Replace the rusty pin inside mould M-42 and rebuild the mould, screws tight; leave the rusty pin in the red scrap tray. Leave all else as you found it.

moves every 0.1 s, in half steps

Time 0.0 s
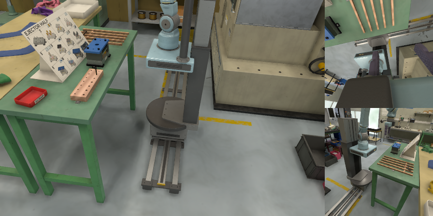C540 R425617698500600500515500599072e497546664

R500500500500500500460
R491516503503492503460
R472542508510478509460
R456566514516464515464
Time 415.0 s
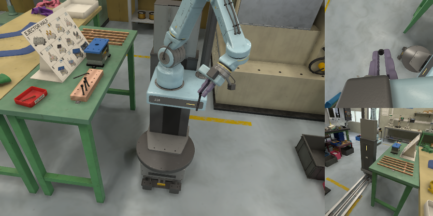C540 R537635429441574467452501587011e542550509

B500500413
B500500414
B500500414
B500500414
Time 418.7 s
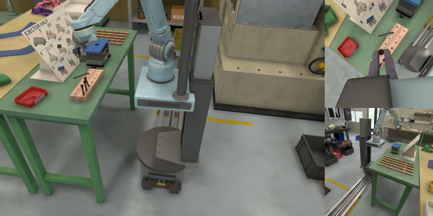C540 R402635518460574555581500559011e481550523

B499488500
B498475500
B498464500
B498454500
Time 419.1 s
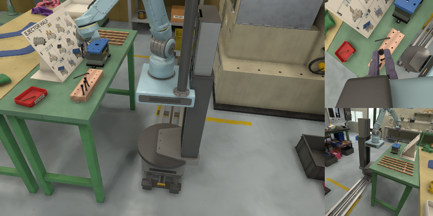C540 R404635529460574555581500559011e482551532

B497447500
B496441500
B497438500
B497438500
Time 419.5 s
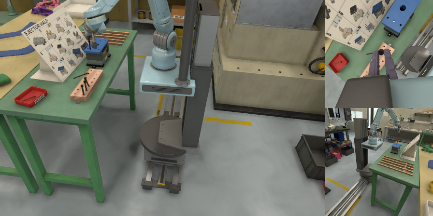C540 R407635556460574554581501559011e485550558

B496442500
B497446501
B498453501
B497462500
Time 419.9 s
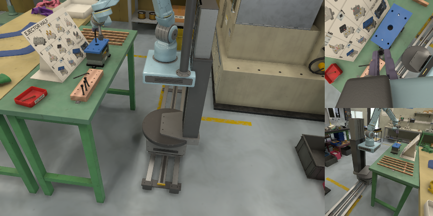C540 R410635578460574554581501559011e488550581

B498473500
B500485500
hold
hold
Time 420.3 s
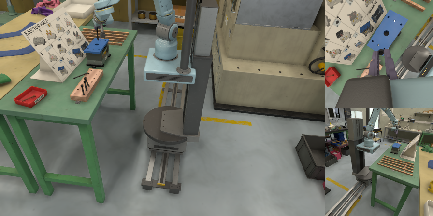C540 R411635583460574554581501559011e489550589

hold
hold
hold
R495518509495504496500
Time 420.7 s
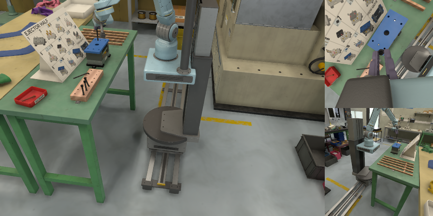C540 R411635583460574554581500559011e489550589

R491538518492510493500
R490544520492510493500
R492540514493508495500
R496536509495504496500
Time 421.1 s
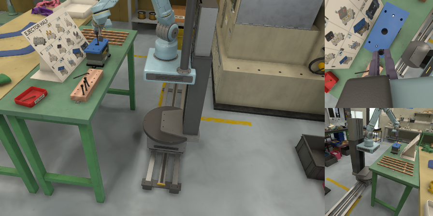C540 R409645587468579553585500553011e484553587

R499534504
R500520500
hold
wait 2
R501502498
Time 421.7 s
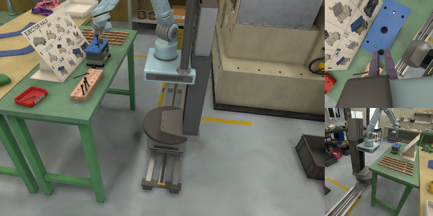C540 R408648587468579552585499553011e482554585

R501504498499500502500
R500506500
R500508500
R500512500
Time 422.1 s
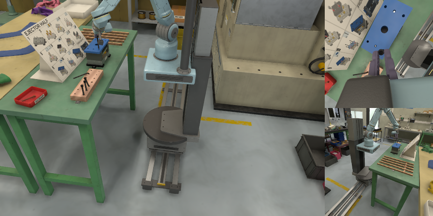C540 R408649587467579552585500553011e481554584

R500512500
R500510500
R500510500
R500512500
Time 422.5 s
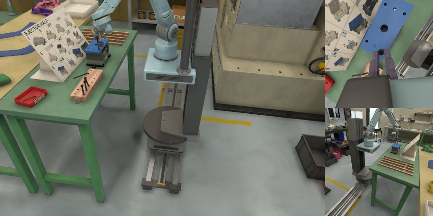C540 R409652587467579552585500553011e480555583

R500512500
R500510500
R500506500
hold
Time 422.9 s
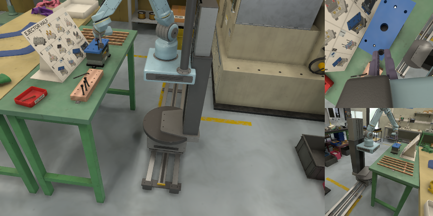C540 R408654587467579552585500553011e479556582

hold
hold
R500504500
R500510500
R500512500
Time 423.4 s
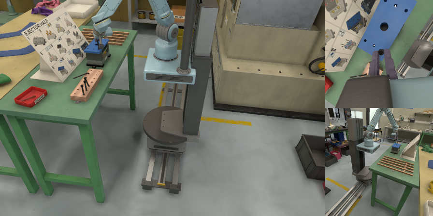C540 R408656587467579552585500553011e479556582

R500510500
R500510500
R500512500
R500512500
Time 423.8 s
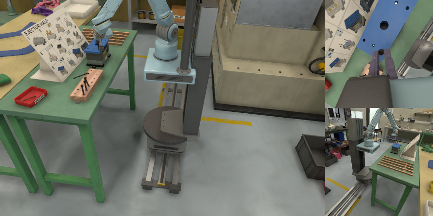C540 R408658587467579552585500553011e478557580

R500512500
R500512500
R500510500
R500510500
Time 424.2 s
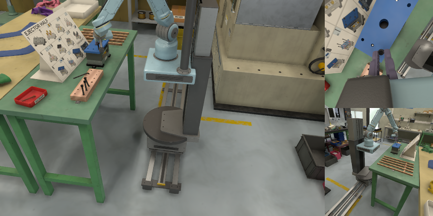C540 R409660587467579552585500553011e476558579

R500512500
R500512500
R500510500
R500510500
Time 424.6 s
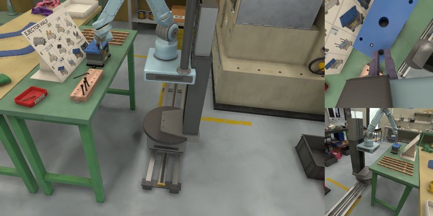C540 R408663587467579552585500553011e475559577

R500510500
R500512500
R500512500
R500512500
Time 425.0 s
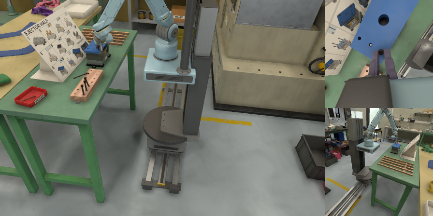C540 R408666587467579552585500553011e474561576

R500510500
hold
hold
R499500497
R499502497500500500510
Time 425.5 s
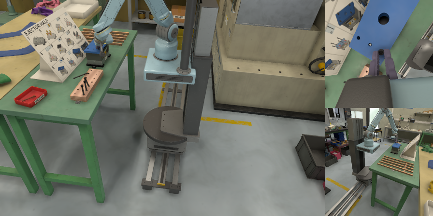C540 R408667587467579552585500553011e473561575

R498502499500500500507
R496500499
hold
R500500500
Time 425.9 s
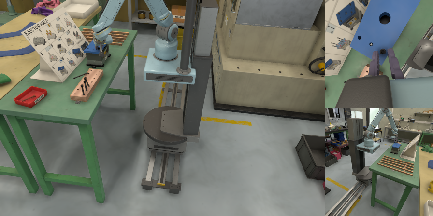C540 R408667587467579552585500553019e473562575

hold
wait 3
R500498500496496499500
R501498498493490495500
R500498500488480491500
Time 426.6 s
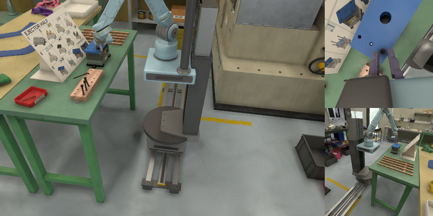C540 R408666587467581549583500556019e473561577

R501498498483472487500
R503498499481466482500
R503500499480462479500
R502500501481460478500
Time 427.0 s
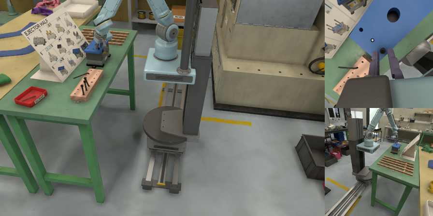C540 R408666586468590529567500574019e473556589

R503498499481462476500
R503498499484462475500
R501500498486460475500
R503500499488460474500
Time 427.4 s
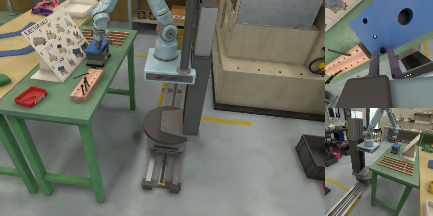C540 R409666586480598509542500591019e469555603

R503500499489462472500
R502500501492466476500
R502500501495470479500
R501502498497480486497
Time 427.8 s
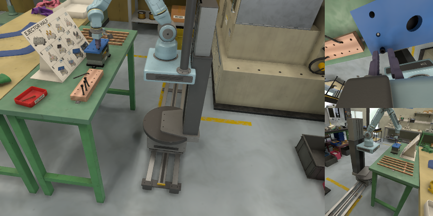C540 R409666586497600501518500598019e463557611

R499508502
R501510503501498498500
hold
hold
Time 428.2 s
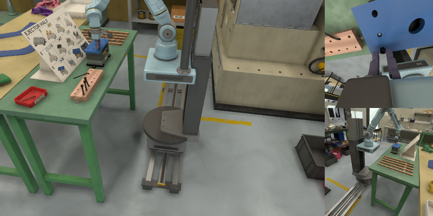C540 R409666586500600500514500599015e462558612

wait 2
R496514505
R490520505
R485522501
R482522495
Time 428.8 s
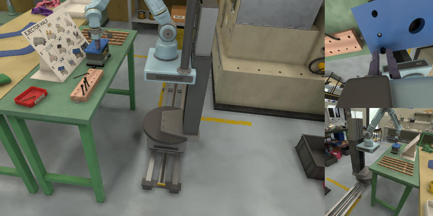C540 R409667586501600501514499599016e461558612

R500522494
R521522495
R528522506
R520524516
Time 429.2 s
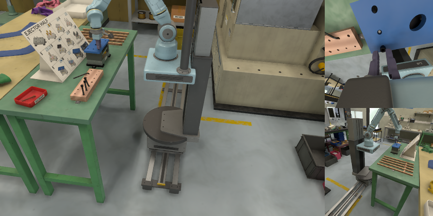C540 R411666586499600501514499599014e463557611

R492522521497500497500
R472522517
R467522507
R484516492
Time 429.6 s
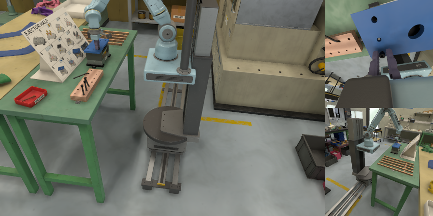C540 R407669587500600500514500599016e459559613

R518504486
R538500489
R533500504
R513500516
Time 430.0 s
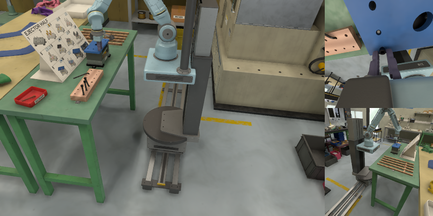C540 R412669586500600500514500599016e462558612

R480500518
R459500512
R458500503e476514506
R486500492
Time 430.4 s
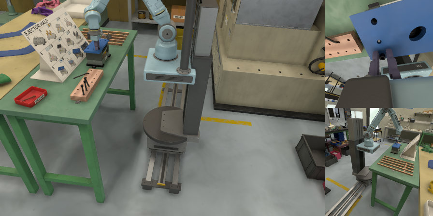C540 R407669587500600499513501599016e458560613

R521500484
R538500489
R533500504
R513500516
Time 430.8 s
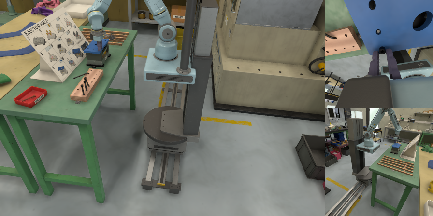C540 R412669586500600500514500599016e461558612

R480500518
R459500512
R456500502
R484500492
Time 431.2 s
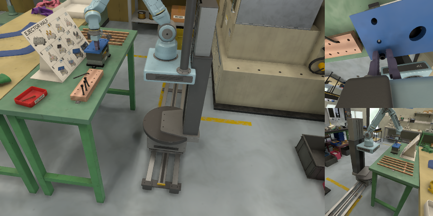C540 R407669587500600499513501599016e458560613

R521500484
R538502491
R533500504
R513500516
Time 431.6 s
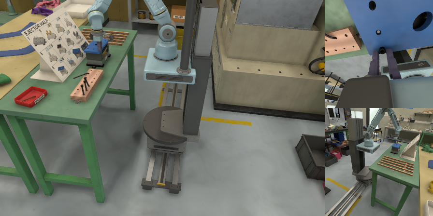C540 R412669586500600500514500599016e461558612

R480500518
R460500510
R458500503
R484500492
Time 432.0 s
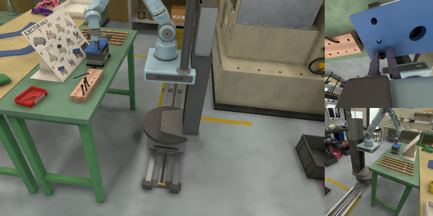C540 R407669587500600499513501599016e459560613

R519500484
R538500489
R535500505
R513500516
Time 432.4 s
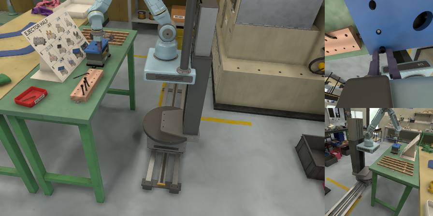C540 R412669586500600500514500599016e462558612

R480500518
R460500510
R458500503
R484500492
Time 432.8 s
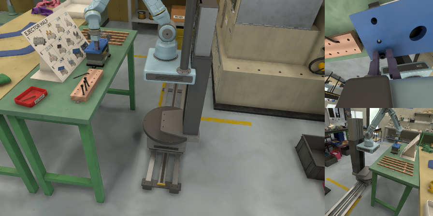C540 R407669587500600499514501599016e459560613

R519500484
R538500489
R535500505
R513500516
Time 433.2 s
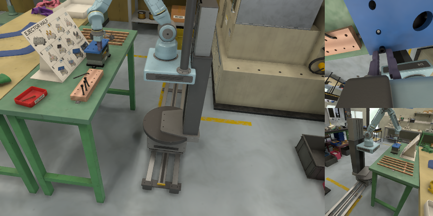C540 R412669586500600500514500599016e462558612

R480500518
R460500510
R458500503
R481500493
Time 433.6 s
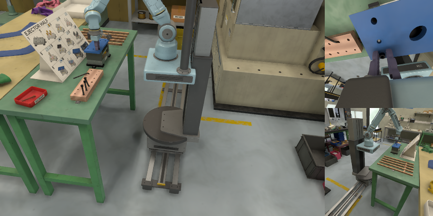C540 R407669587500600499514501599016e459560613

R507498492
R519500501
R518500505
hold
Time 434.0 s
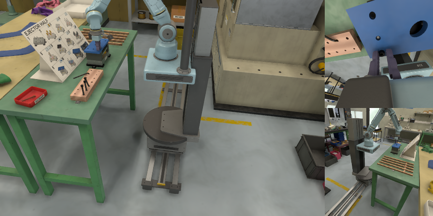C540 R409669587500600500514500599016e460559612

hold
hold
R500476489
R499454474503500499503
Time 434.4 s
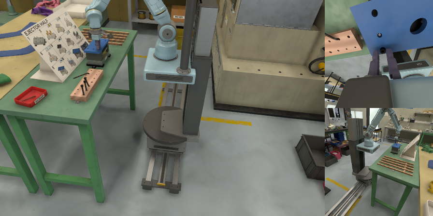C540 R409666585500600500514500599016e461558612

R499464442
R496488415500500500500e489510468
R495500402e478518462
R497500402
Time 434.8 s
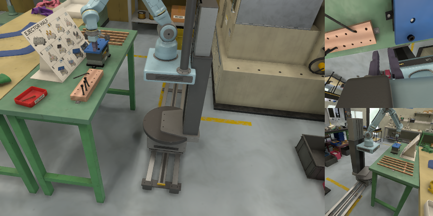C540 R409663567500600501514499599019e461559605

R497502400
R497502400
R497500400
R498500399
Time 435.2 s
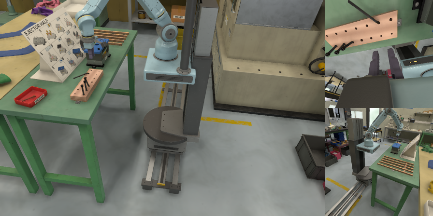C540 R408663545500600501514499599019e457564594

R497500400
R497502402
R497506402
R496516411
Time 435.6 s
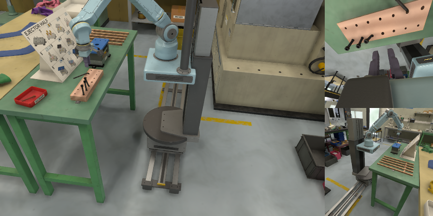C540 R408664523500600501514499599019e453572580

R497532441
R500542472
R499530491
hold
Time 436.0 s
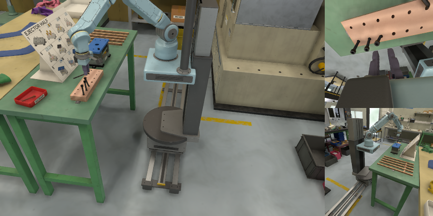C540 R407671517500600501514499599019e450578573

hold
hold
R494502500505522498507
R488506498511544494500
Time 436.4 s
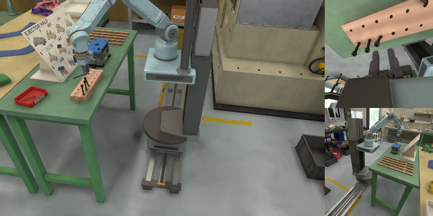C540 R406671518502600503525496597021e450579572

R485508494514554492500
R485508494514556491500
R485508494514556491500e484538475
R485508494514556492500e483538476
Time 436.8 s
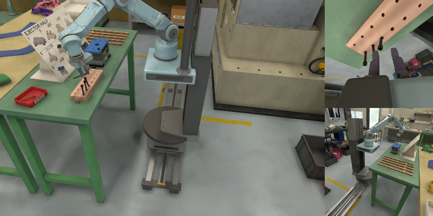C540 R403673516512599511562484577026e448586566

R487506495513550494500
R491506495511542494500
R494510498506524496500
R497512501
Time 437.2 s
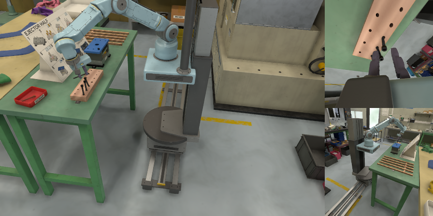C540 R401674515518597514578477558026e446592562

R504514501
R504516501
R503516503
R505514504
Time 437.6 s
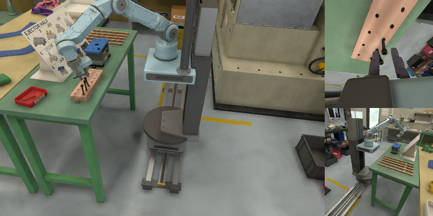C540 R402678516518597514578477558026e445593561

R507506505
R508500507500500500481
R506498507
hold
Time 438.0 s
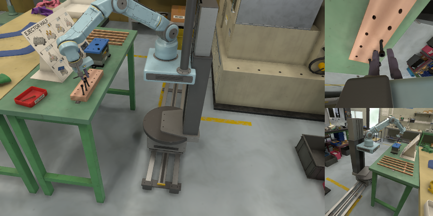C540 R404678517518597514578477558013e446592562

hold
hold
hold
hold
hold
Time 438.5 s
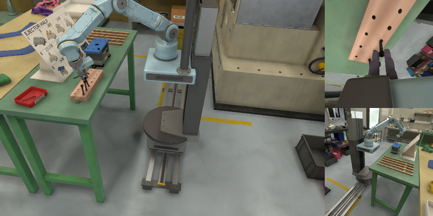C540 R404678517518597514578477558011e446592562

R507494505491500514500
R514486509481500527500
R515474510482500525500
R510466506487498518500
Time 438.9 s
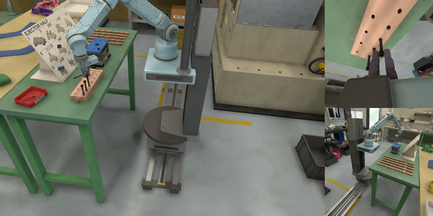C540 R406674519503600503580496560011e452581567

R506454502492494510500
R504440501497486503500
R500426500500476500500
R500416500500466500500
